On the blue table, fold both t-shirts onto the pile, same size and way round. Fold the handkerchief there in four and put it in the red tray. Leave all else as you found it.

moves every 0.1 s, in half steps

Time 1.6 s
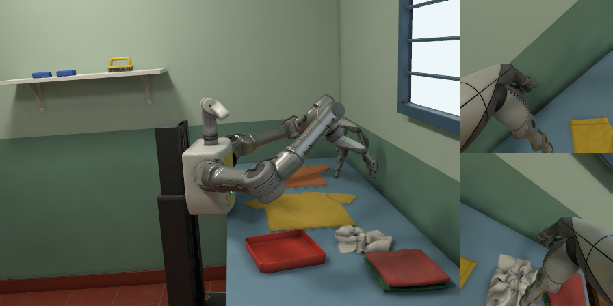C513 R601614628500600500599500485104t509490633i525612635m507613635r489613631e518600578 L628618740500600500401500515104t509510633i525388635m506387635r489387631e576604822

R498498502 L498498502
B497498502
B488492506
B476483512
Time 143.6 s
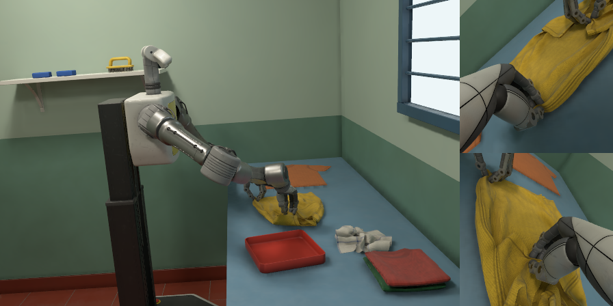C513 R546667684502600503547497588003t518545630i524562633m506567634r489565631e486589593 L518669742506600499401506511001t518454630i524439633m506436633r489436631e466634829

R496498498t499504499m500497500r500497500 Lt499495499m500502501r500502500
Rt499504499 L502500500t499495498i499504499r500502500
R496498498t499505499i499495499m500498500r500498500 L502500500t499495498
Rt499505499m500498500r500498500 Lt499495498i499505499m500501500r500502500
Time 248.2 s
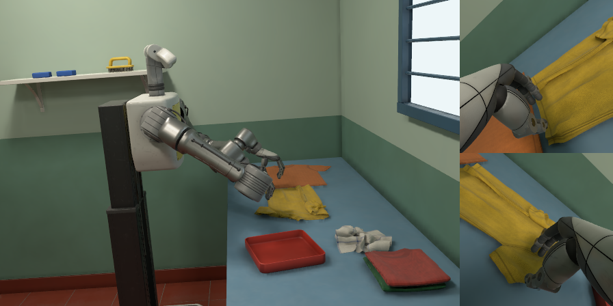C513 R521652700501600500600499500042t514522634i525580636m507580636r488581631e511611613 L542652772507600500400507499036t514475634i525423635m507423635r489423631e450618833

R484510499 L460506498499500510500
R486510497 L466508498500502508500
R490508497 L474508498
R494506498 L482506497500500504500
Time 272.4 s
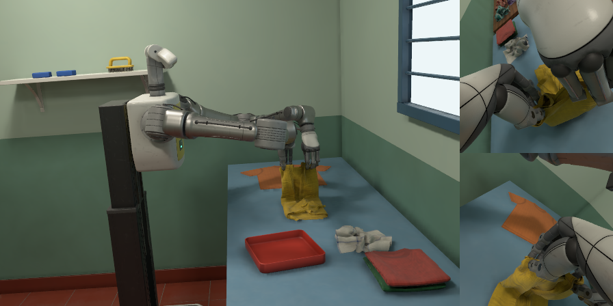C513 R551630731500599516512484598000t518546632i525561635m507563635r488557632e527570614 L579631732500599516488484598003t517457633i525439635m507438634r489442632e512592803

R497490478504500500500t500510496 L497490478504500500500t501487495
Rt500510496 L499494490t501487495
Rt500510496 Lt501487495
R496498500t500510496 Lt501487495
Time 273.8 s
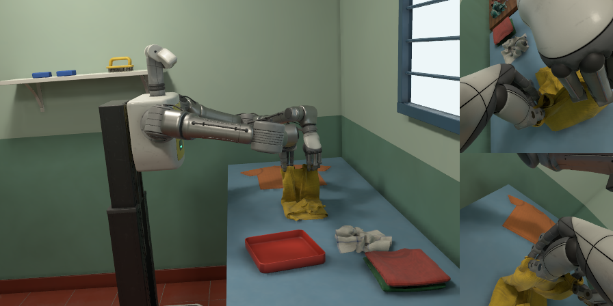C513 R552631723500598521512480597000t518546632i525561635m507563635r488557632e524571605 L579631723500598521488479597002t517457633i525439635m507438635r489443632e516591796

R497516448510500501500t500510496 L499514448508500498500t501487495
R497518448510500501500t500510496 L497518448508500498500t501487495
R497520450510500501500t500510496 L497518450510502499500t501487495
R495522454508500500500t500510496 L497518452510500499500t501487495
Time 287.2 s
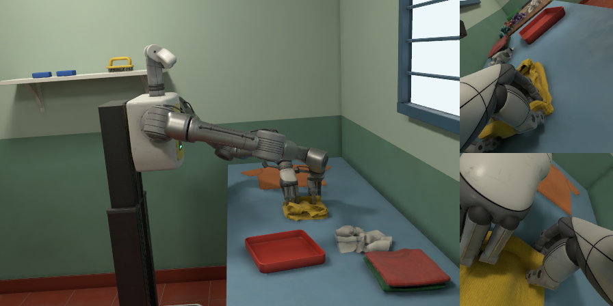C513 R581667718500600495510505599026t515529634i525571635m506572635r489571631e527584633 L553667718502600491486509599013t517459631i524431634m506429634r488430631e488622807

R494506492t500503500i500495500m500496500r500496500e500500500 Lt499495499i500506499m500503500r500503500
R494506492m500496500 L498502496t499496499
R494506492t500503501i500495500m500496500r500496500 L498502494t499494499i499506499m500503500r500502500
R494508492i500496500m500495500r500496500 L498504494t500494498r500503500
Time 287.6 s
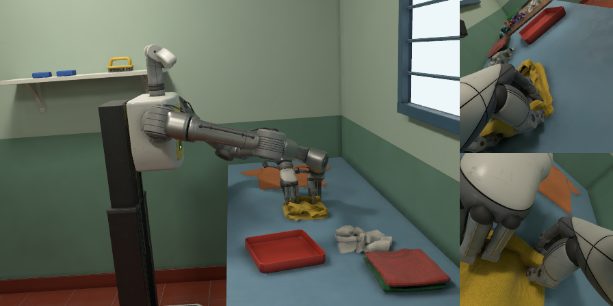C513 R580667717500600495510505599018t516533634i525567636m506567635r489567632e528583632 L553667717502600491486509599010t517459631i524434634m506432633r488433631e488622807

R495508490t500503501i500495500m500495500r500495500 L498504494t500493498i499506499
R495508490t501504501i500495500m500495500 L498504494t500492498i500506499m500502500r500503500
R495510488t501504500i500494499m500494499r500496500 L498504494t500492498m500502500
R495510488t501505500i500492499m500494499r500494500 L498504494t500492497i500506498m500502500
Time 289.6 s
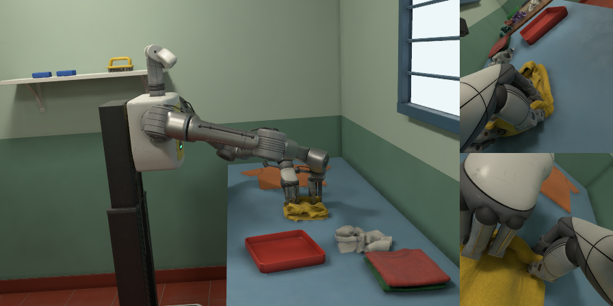C513 R580665713499600495512505599004t517540635i525559637m506560636r488553632e528582627 L553665714502600492485508599005t517458632i524437634m506436634r488439632e490622805

R500456470504506500500t502519493 L498454472504496502500t500489496
R500450470504506500500t502519493i498486495 L496450468504494502500t500489496
R500448468504506500500t502519493 L496450466504494500500t500489496
R498450466502506500500t502519493e498470466 L498450464504494500500t500489496
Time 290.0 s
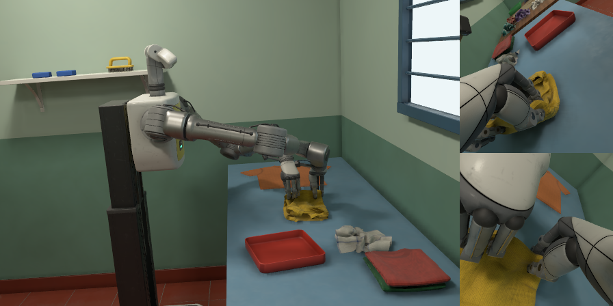C513 R581656707499600498516502599004t517539635i526559637m506560636r488553632e527576618 L553655708501600495481505598005t517458632i524437634m506436634r488439632e495619801

R498454464t502519493m500492497e498468470 L498454464t500489496
R498456462t502520493i496487495 L498454464t500489496
R496456462t502520493 L496456462t500489496
R496454460t502520493 L496456460t500489496
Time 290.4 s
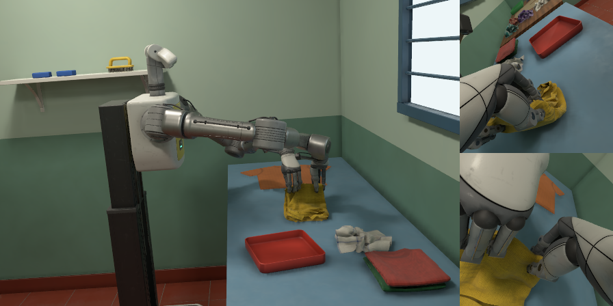C513 R581646699499600498518502598004t517539635i526558637m507560636r488553632e526569610 L553646700500600496479504598005t517458632i524437634m506436634r488439632e501616796

R497456458t502520493 L497458458t500489496
R497458458t502520493 L497458458t500489496
R498458460t502520493 L498458460t500489496
R498456462t502520493 L498456460t500489496
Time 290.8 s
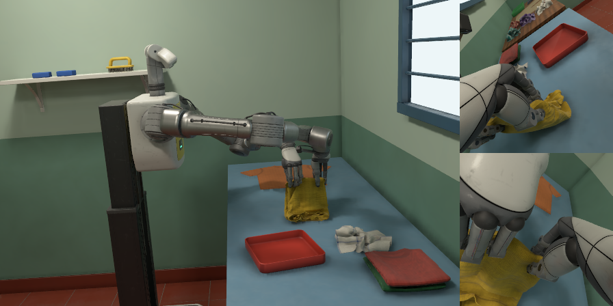C513 R581638690499600498518502598004t517539635i526558637m507560636r488553632e524564602 L553637691500600496480504598005t517458632i524437634m506436634r488439632e507613790

R496456462t502520493e491476477 L496456462t500489496
R496456462t502520493e489474475 L496456462t500489496e526482461
R498454462t502520493e489476475 L496456462t500489496
R498456462t502520493 L496456462t500489496
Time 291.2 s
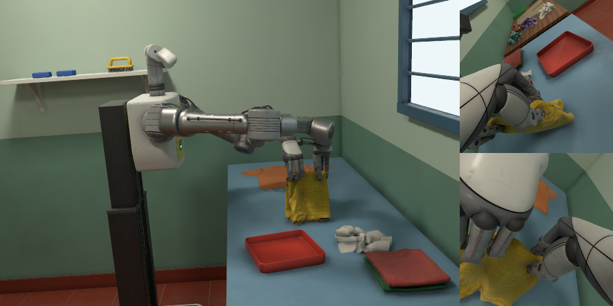C513 R581629682499600498518502598004t517539635i526558637m507560636r488553632e521558595 L553628683500600497479503598005t517458632i524437634m506436634r488439632e512609782

R498454464t502520493 L498452464t500489496
R496454466t502520493 L496454464t500489496
R496452466t502520493 L496454466t500489496
R498452466t502520493 L498452468t500489496
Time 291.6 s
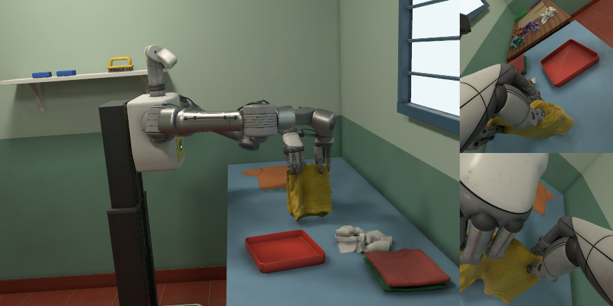C513 R581619674499600498518502598004t517539635i526558637m507560636r488553632e517554590 L553618675500600497480503598005t517458632i524437634m506436634r488439632e518603775

R498452470t502520493 L498450470t500489496
R498452470t502520493e489474487 L498450470t500489496
R498454474t502520493 L496454474t500489496
R497458478500500500500t502520493 L497460480t500489496
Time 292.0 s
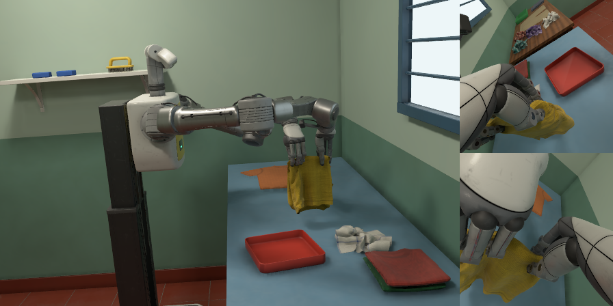C513 R581609667499600498518502598004t517539635i526558637m507560636r488553632e514548586 L553609668500600497480503598005t517458632i524437634m506436634r488439632e522597769

R497470486t502520493 L497470486t500489496
R498478492t502520493 L497478490t500489496
R498488498t502520493 L498488496t500489496
Rt502520493 Lt500489496
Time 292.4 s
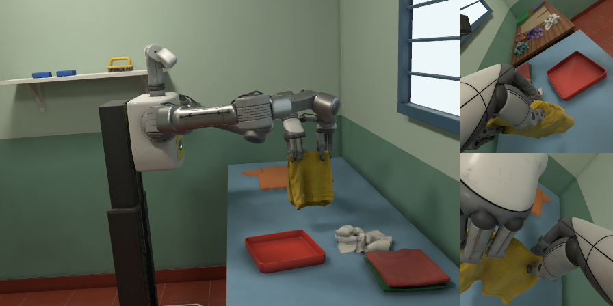C513 R581605665499600498518502598004t517539635i526558637m507560636r488553632e513546584 L553604665500600497480503598005t517458632i524437634m506436634r488439632e524594766

Rt502520493 Lt500489496
Rt502520493 Lt500489496
Rt502520493 Lt500489496
Rt502520493 Lt500489496
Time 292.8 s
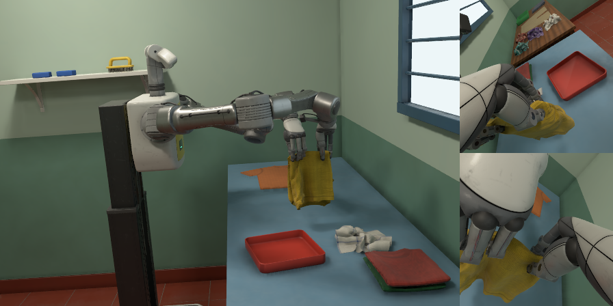C513 R581605665499600498518502598004t517539635i526558637m507560636r488553632e513546584 L553604665500600496480504598005t517458632i524437634m506436634r488439632e524594766

R498498504t502520493 L496498504t500489496
R498498506t502520493 L496498506t500489496
Rt502520493 Lt500489496
Rt502520493 Lt500489496
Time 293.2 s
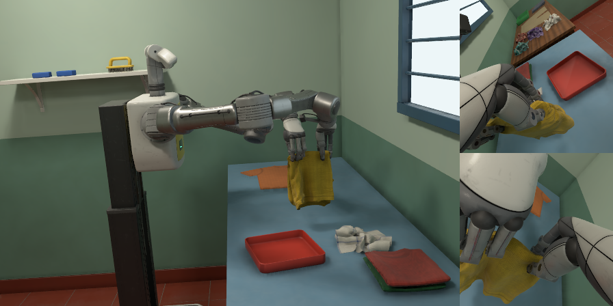C513 R581605665499600498518502598004t517539635i526558637m507560636r488553632e513546584 L553604666500600496480504598005t517458632i524437634m506436634r488439632e523594766

Rt502520493 Lt500489496
Rt502520493 Lt500489496
Rt502520493 Lt500489496
Rt502520493 Lt500489496
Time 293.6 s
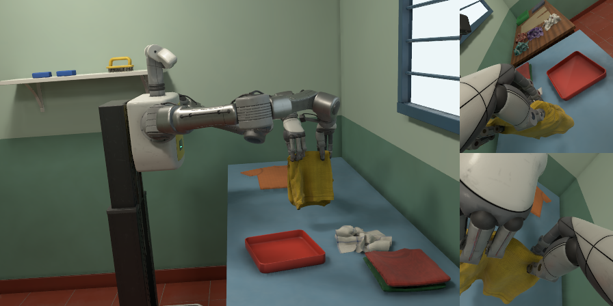C513 R581605665499600498518502598004t517539635i526558637m507560636r488553632e513546584 L553604666500600496480504598005t517458632i524437634m506436634r488439632e523594766

Rt502520493 Lt500489496
Rt502520493 Lt500489496
Rt502520493 Lt500489496
Rt502520493 Lt500489496
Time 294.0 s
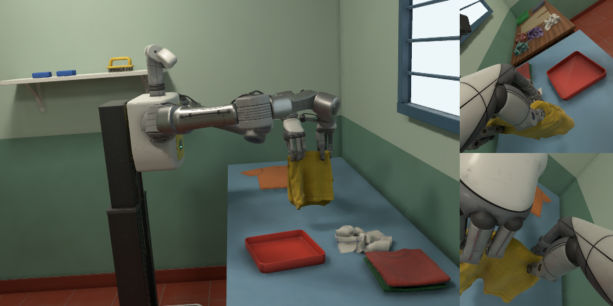C513 R581605665499600498518502598004t517539635i526558637m507560636r488553632e513546584 L553604666500600496480504598005t517458632i524437634m506436634r488439632e523594766

Rt502520493 Lt500489496
Rt502520493 Lt500489496
Rt502520493 Lt500489496
Rt502520493 Lt500489496 B501498500
Rt502520493 Lt500489496 B503492500
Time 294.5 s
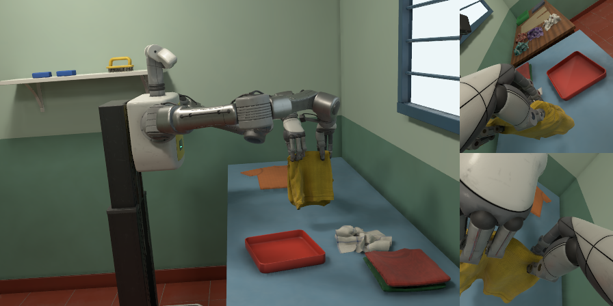C513 R581605665499600498518502598004t517539635i526558637m507560636r488553632e513546584 L553604666500600496480504598005t517458632i524437634m506436634r488439632e524594766

Rt502520493 Lt500489496 B506483500
Rt502520493 Lt500489496 B509473500
Rt502520493 L500500492502500500500t500489496 B513463500
Rt502520493 Lt500489496 B516455500
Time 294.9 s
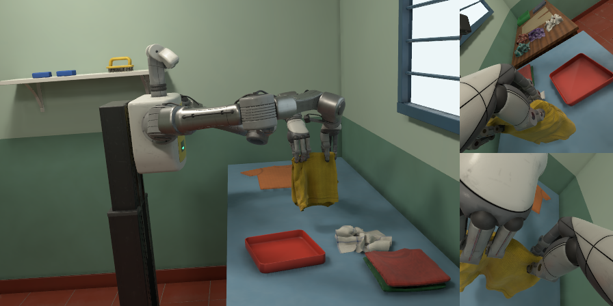C513 R585604655499600498518502598004t517539635i526558637m507560636r488553632e517547574 L557604656500600496480504598005t517458632i524437634m506436634r488439632e527594755

Rt502520493 Lt500489496 B518449500
Rt502520493 Lt500489496 B519443500
Rt502520493 Lt500489496 B521438500
Rt502520493 Lt500489496 B523435500
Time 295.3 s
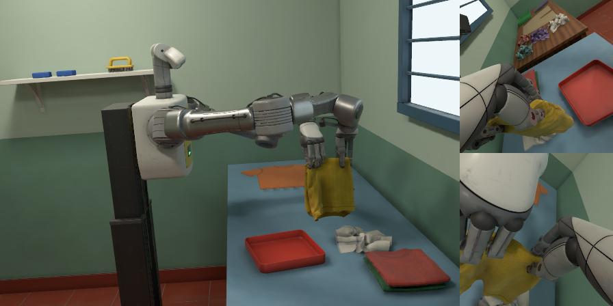C513 R593605631499600498518502598004t517539635i526558637m507560636r488553632e525546550 L565604632500600497480503598005t517458632i524437634m506436634r488439632e536593732

Rt502520493 Lt500489496 B523434500
Rt502520493 Lt500489496 B523435499
Rt502520493 Lt500489496 B522436499
Rt502520493 Lt500489496 B521439500
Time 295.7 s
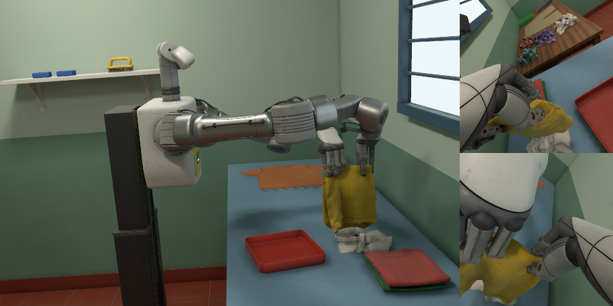C513 R603605602499600498518502598004t517539635i526558637m507560636r488553632e535546522 L575604603500600497480503598005t517458632i524437634m506436634r488439632e546593704

Rt502520493 Lt500489496 B519443500
Rt502520493 Lt500489496 B518449500
Rt502520493 Lt500489496 B515457500
Rt502520493 Lt500489496 B512465500
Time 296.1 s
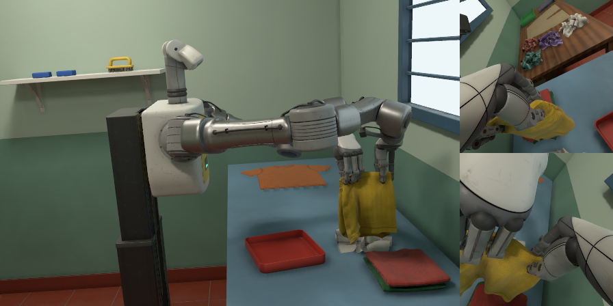C513 R611605580499600499518502598004t517539635i526558637m507560636r488553632e543546500 L583604581500600497480503598005t517458632i524437634m506436634r488439632e553593682

Rt502520493 Lt500489496 B509474500
Rt502520493 Lt500489496 B506484500
Rt502520493 Lt500489496 B503493500
Rt502520493 Lt500489496
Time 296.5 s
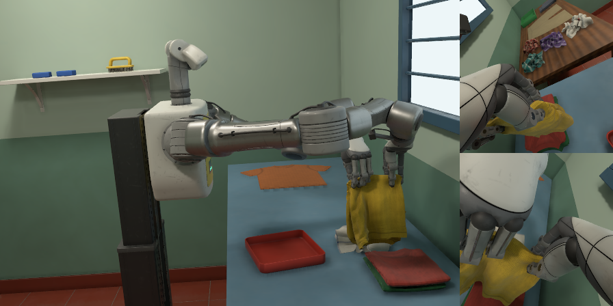C513 R614605573499600498518502598004t517539635i526558637m507560636r488553632e546546493 L586604573500600497480503598005t517458632i524437634m506436634r488439632e556593675

Rt502520493 Lt500489496
Rt502520493 Lt500489496
Rt502520493 Lt500489496
Rt502520493 Lt500489496
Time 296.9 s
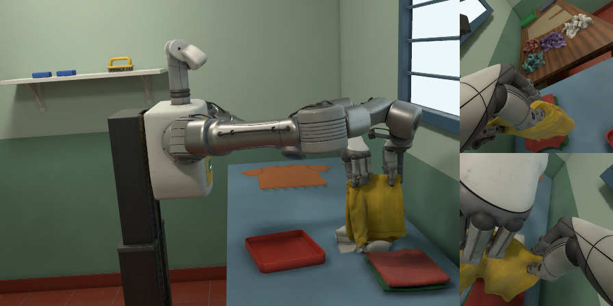C513 R613605573499600498518502598004t517539635i526558637m507560636r488553632e546546493 L586604574500600497480503598005t517458632i524437634m506436634r488439632e556593674

R498498502t502520493 Lt500489496
Rt502520493 Lt500489496
Rt502520493 Lt500489496
Rt502520493 Lt500489496
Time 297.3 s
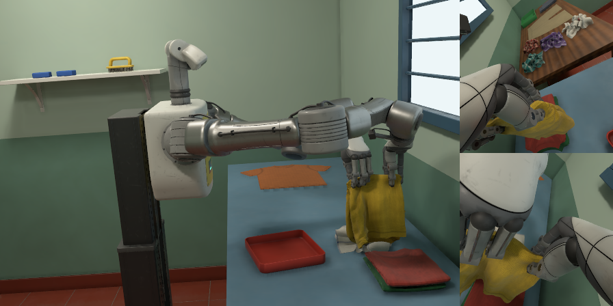C513 R613605573499600498518502598004t517539635i526558637m507560636r488553632e546546493 L586604574500600497480503598005t517458632i524437634m506436634r488439632e556593674

Rt502520493 Lt500489496
Rt502520493 Lt500489496
Rt502520493 Lt500489496
Rt502520493 Lt500489496
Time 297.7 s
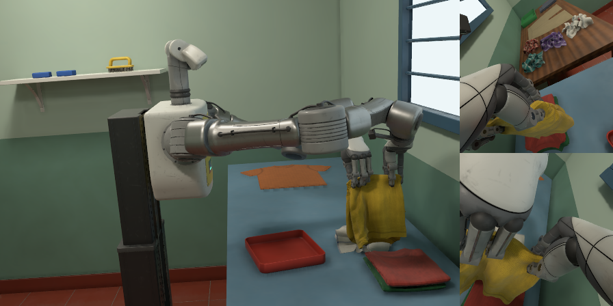C513 R614605573499600498518502598004t517539635i526558637m507560636r488553632e546546493 L586604574500600497480503598005t517458632i524437634m506436634r488439632e556593674

Rt502520493 Lt500489496
Rt502520493 Lt500489496
Rt502520493 Lt500489496
Rt502520493 Lt500489496
